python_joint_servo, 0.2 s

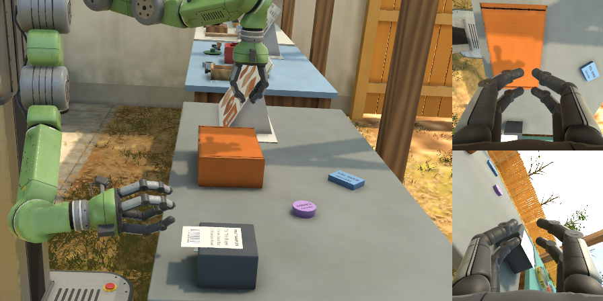R joints 82 15 -4 47 -127 116 42, 376 -495 905, 98 19 7, 1 -40 91, 30, tips 19 -23 147, 18 23 147, -18 22 147, -18 -23 147. L joints -28 25 45 35 49 -133 -101, 561 -64 1023, 0 0 -100, 100 3 0, 12, tips 19 14 147, 18 -14 147, -18 -14 146, -18 14 147. Torso joints 820. Base. Camera 435 -1421 1384, 5 93 -36, 100 -3 6
right.servo_j([1.431, 0.257, -0.071, 0.812, -2.212, 2.021, 0.737])
right.gripper.move(0.030)
right.move_thumb(0.019, -0.023, 0.147)
right.move_index(0.018, 0.023, 0.147)
right.move_middle(-0.018, 0.022, 0.147)
right.move_ring(-0.018, -0.023, 0.147)
left.servo_j([-0.497, 0.432, 0.793, 0.612, 0.854, -2.320, -1.760])
left.gripper.move(0.012)
left.move_thumb(0.019, 0.014, 0.147)
left.move_index(0.018, -0.014, 0.147)
left.move_middle(-0.018, -0.014, 0.146)
left.move_ring(-0.018, 0.014, 0.147)
torso.move(0.820)
base.move(0.000, 0.000, 0.000)

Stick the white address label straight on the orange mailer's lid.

right.servo_j([1.449, 0.264, -0.064, 0.821, -2.195, 1.923, 0.674])
right.move_middle(-0.018, 0.023, 0.147)
